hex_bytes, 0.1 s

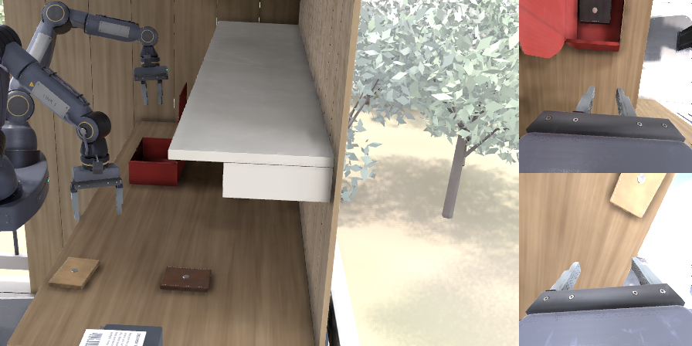R -377 751 1521, 3 100 -8, -92 -1 -38, 96. L -342 664 2240, 10 97 -24, -99 10 1, 40. Base. Camera 836, 2 38 93, 100 -5 0

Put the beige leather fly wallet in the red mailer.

90788082D7F87FC89C205800800800800800800A3C800800800
